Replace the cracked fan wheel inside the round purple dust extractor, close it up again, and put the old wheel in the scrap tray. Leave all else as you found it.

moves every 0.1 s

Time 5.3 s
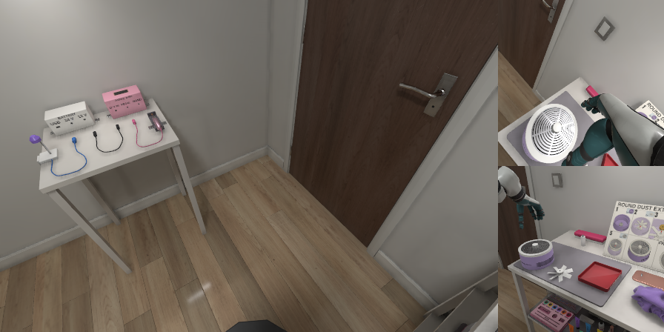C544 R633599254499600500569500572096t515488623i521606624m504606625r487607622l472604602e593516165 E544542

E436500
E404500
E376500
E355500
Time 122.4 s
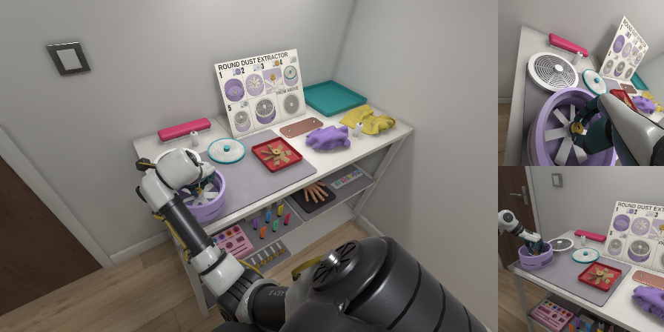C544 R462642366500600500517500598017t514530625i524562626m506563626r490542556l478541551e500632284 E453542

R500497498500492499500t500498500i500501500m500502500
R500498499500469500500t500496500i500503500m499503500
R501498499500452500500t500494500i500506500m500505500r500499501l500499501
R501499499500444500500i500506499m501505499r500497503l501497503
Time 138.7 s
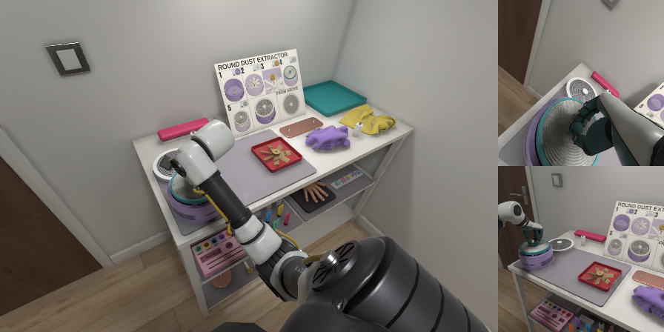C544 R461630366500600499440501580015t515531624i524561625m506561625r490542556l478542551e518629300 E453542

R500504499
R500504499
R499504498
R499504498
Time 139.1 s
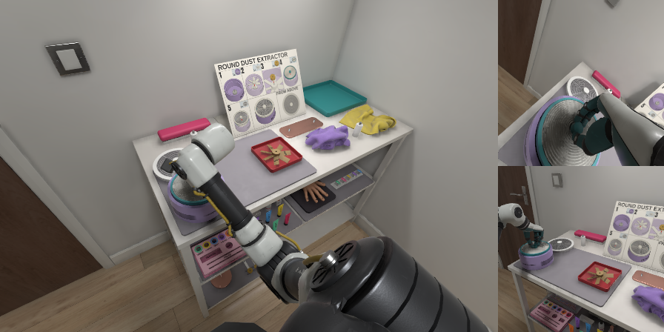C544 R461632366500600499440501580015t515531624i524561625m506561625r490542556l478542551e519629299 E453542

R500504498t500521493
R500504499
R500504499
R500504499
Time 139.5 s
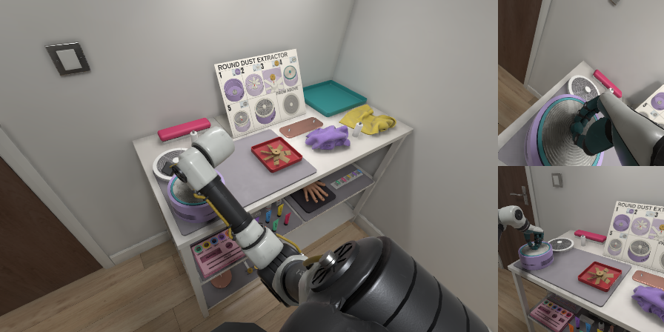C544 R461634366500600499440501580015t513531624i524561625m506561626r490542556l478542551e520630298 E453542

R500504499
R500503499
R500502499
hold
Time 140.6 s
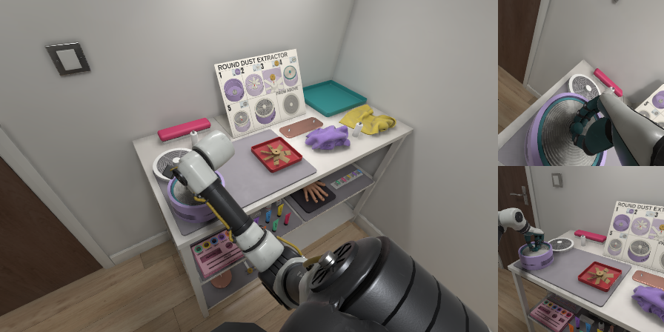C544 R461636366500600500441500581017t513530624i524561626m506562626r490542556l478542551e520631297 E453542

R500492498t500495500i499505500m500505500
R499483500t501488500i500513500m500514500r500500503l501498503
R497475503t501491500i500511500m500511500r500499504l500499503
R490473513500499500500m500507500r500498507l501498505
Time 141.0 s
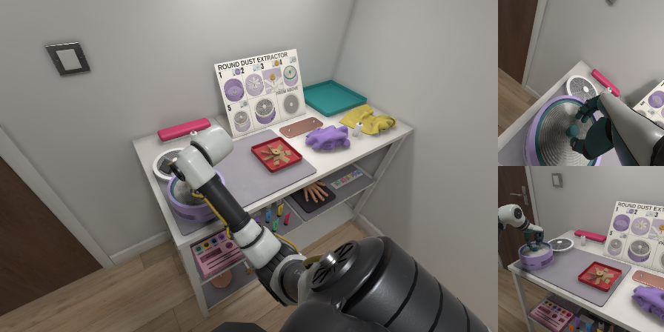C544 R461631367500600499442500582038t514520624i524572625m506574626r490542559l478541553e518629299 E453542

R483478524t501499500i500502500r500500504l500499502
R475486536r500500504l500500502
R471495542r500500502l500500502
R469503545r500500502
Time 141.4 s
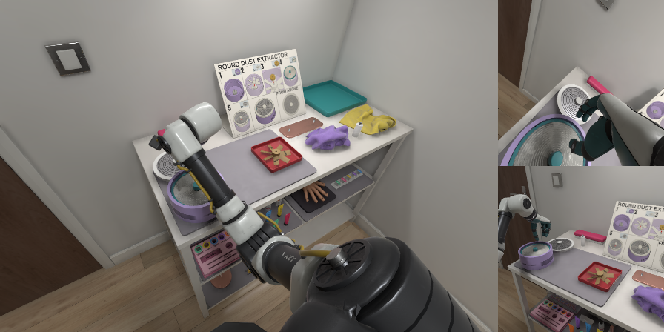C544 R452626379500600499441501581041t515519624i524574625m506575626r490541564l478540556e506622308 E453542

R469508545501499500500r500500502
R471513543r500499501l500500502
R472518541r500499501
R477523535
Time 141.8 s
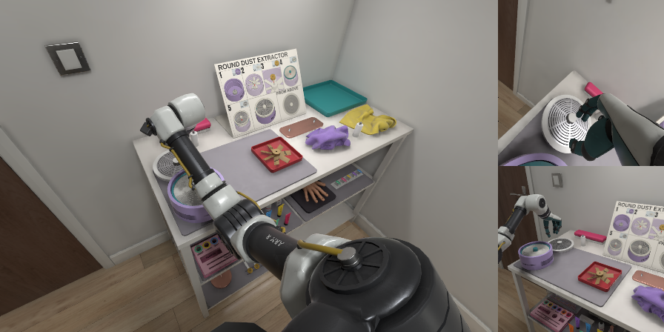C544 R441631396501600498440502580041t515519624i524574625m506575626r490540565l478540559e494611315 E453542

R482524526l501499501
R490520514502500501500
R495514506
R499508501
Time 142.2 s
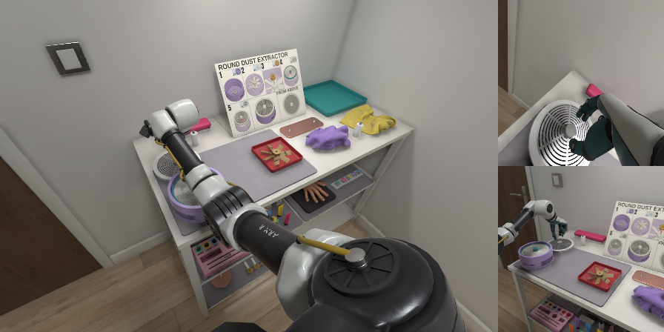C544 R436639404500600499440501580041t515519624i524574625m506575626r490540566l479539560e490605317 E453542

R499504499
R500501499
hold
hold
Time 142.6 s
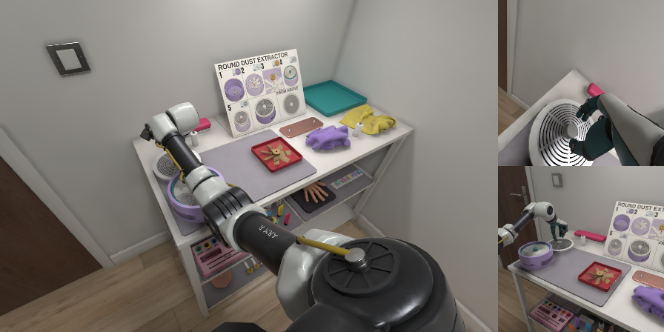C544 R436641404500600500440500580041t515519624i524574625m506575626r490540566l479539560e490606317 E453542

hold
hold
R501505500
R501513501
R501517500
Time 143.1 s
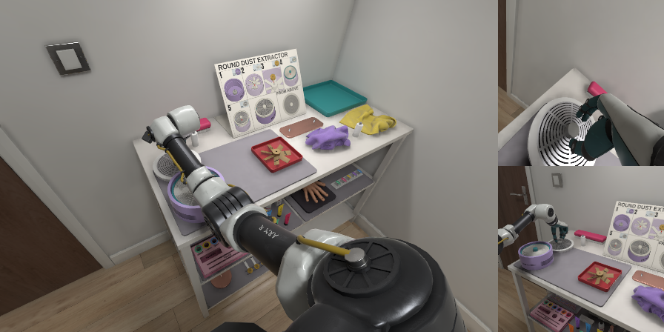C544 R436645405500600500440500580041t515519624i524574625m506575626r490540566l479539560e490606317 E453542

R500515499
R500510498
R500505499t500506500i500494500m500493500
R500501499500498500500t500512500i500488500m500487500
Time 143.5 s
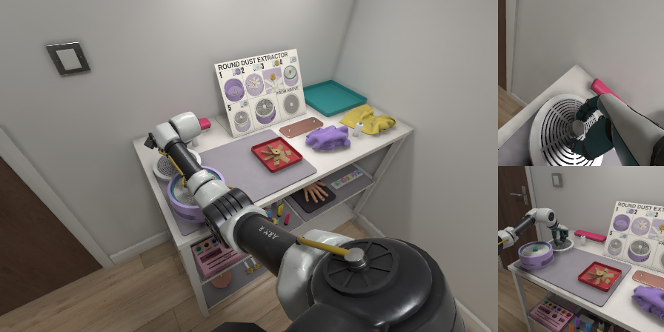C544 R436649405500600500440500580035t515522624i524572626m506571626r490540566l479539560e490606317 E453542

R500499499500497500500t500512500i500488500m500487500
Rt500509500i500494500m500494500
Rt500504499m500497499
Rt501514496i499493498m500493497r500500498l500500498
Rt502523492i498488496m499489495r500500497
Rt502526490i498487495m499487494l501500497
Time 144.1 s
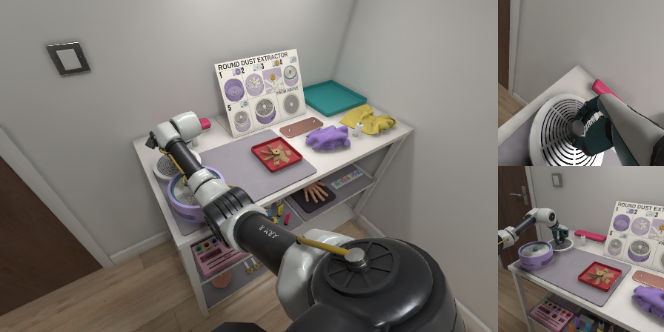C544 R436649405500600500438500579022t515527625i524565626m506564626r490540564l479539558e490606317 E453542

Rt502527490i498485495m499486494r500500497l501501497
Rr500500497
R500494498t502526491l500500498
R500487498r500500497l500500498
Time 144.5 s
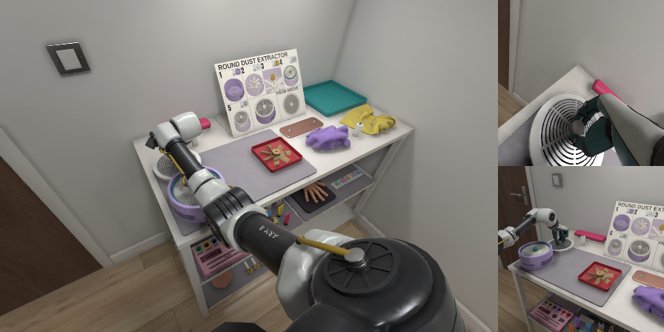C544 R436649405500600499438500579021t515528624i525564625m506563625r490540561l479540555e490606317 E453542

R500474499
R500459499r500501497l500501498
R501449497
R502448495
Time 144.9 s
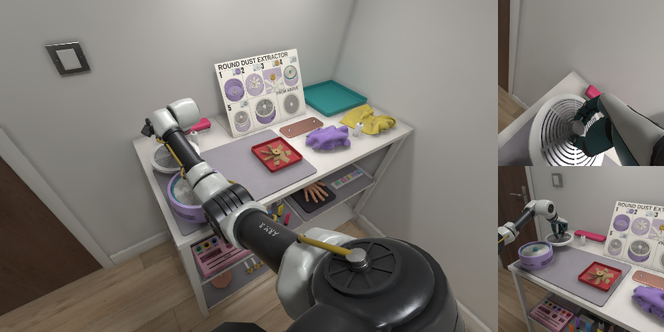C544 R436636405500600500438500579021t515528624i525564625m506563625r491541558l479540553e490604318 E453542

R508455487500501500500r499501498l500501498
R516464474
R525476461
R531485452t503527491r500502499l500501499
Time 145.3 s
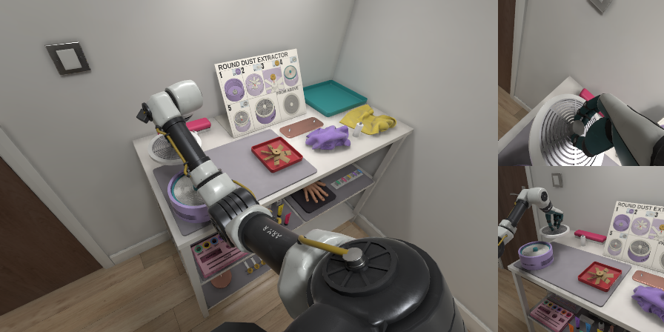C544 R442622397499600500439499579021t515528624i525564625m506563625r490541556l478541551e494609317 E453542

R533493448
R534500446
R533505448499501499500
R530510452
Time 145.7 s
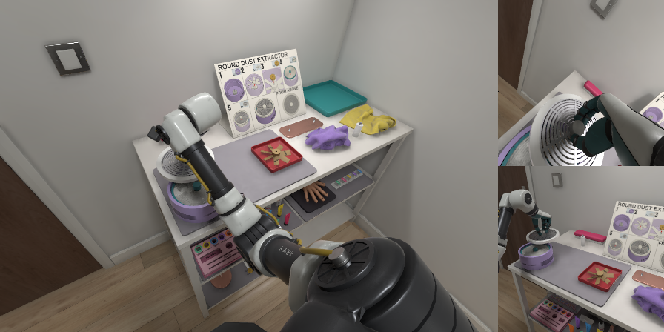C544 R454621377499600501440499580021t515528624i525564625m506563625r490543556l478542551e508622308 E453542

R523512461
R515512474
R508510486
R503506494
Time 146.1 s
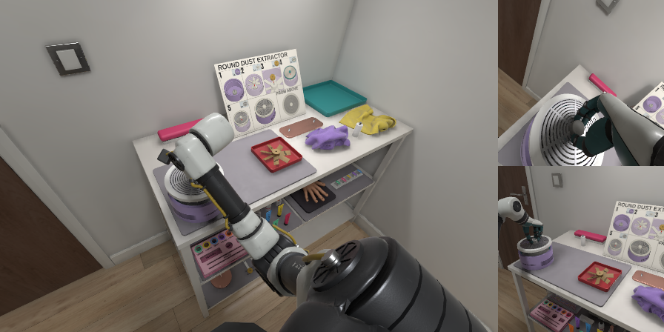C544 R461626366500600500440500580021t515528624i525564625m506563625r490543556l478542551e517628302 E453542

R501502497
hold
R500499498
hold
hold
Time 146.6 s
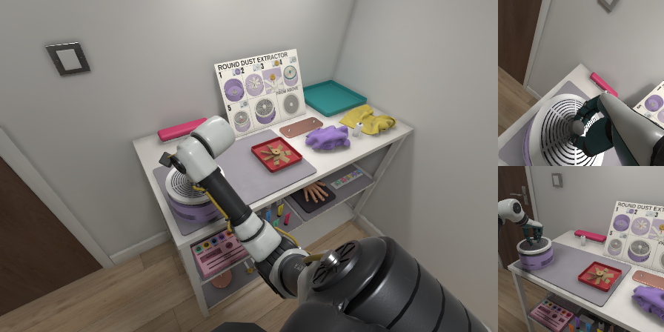C544 R461627366500600500440500580021t515528624i525564625m506563625r490543556l478542551e518628301 E453542

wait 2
R499500499
R499501499
R499503499t504527491i496485495m500488495
R500503499
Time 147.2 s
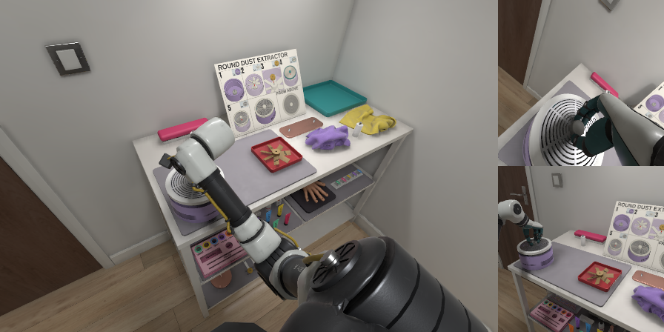C544 R461628366500600500440500580021t515528624i524564626m506563625r490543556l478542551e518628301 E453542

R500504499
R500504499
R500504499
R500503499
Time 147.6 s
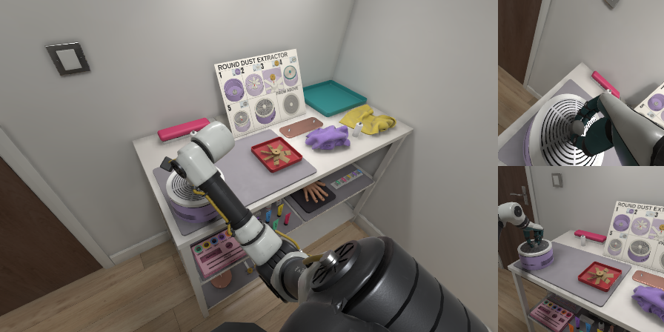C544 R461631366500600500440500580021t515528624i523564626m506563625r490543556l478542551e519629300 E453542

R500503498
R500504498
R500505498
R500507499
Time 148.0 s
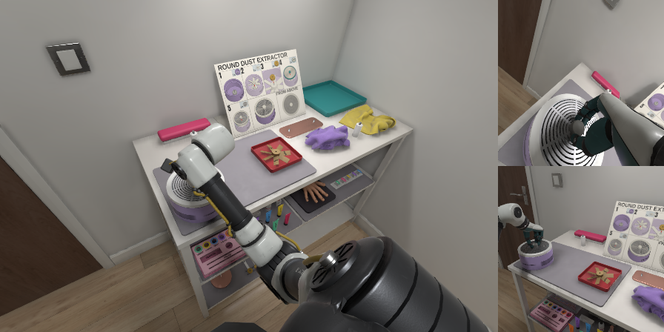C544 R461631366500600500440500580021t515528624i523565626m506563625r490543556l478542551e519629299 E453542

R500509499
R500512499
R500514499
R500514499t502526491i499486496m500487495
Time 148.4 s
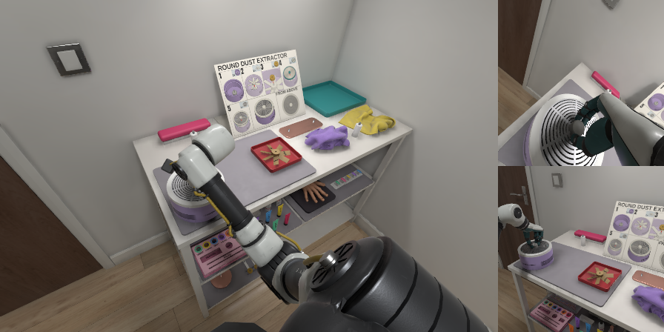C544 R461632367499600500440499580021t515528624i523565626m506563625r490543556l478542551e519630300 E453542

hold
hold
R499509499
R499504498
R499500498
